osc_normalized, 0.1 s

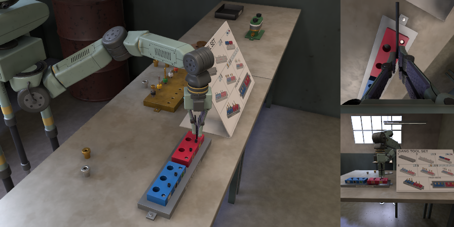R 828 84 95, 1 0 -100, 91 41 1, 4. Base. Camera 1117 -765 767, -34 75 -56, 91 41 -1

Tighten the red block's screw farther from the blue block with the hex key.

[0.010, -0.006, 0.003, 0.000, 0.000, 0.000, 1.00, 0.000, 0.000, 0.000]
